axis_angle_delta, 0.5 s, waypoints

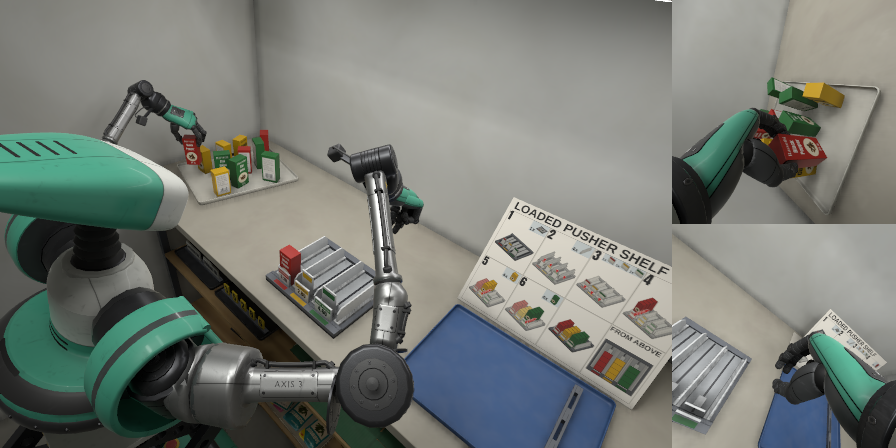R 542 -237 280, -1 1 -100, 100 0 -1, 15, tips 16 32 124, 23 61 126, 7 62 125, -10 40 66, -21 39 60. L 550 618 161, 24 25 -94, -72 69 0, 39, tips 15 -20 124, 23 -74 125, 5 -74 125, -10 -42 57, -22 -41 51. Base. Camera -18 -588 772, 60 53 -60, 70 -72 6

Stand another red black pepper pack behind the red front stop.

right position: 0.0 0.0 0.0; gripper: 1.5; thumb: 0.0 0.0 0.0; index: 0.0 0.0 0.0; middle: 0.0 0.0 0.0; ring: 0.0 0.0 0.0; little: 0.0 0.0 -0.1
left position: 0.0 0.0 4.1; rotation: 0.55 0.77 0.32 0.1; gripper: 2.4; thumb: 0.4 -4.1 -1.6; index: -0.1 2.3 -0.7; middle: 0.0 2.1 -0.8; ring: -0.1 -0.1 -0.1; little: 0.0 0.0 0.0
base: 0.0 0.0 0.0
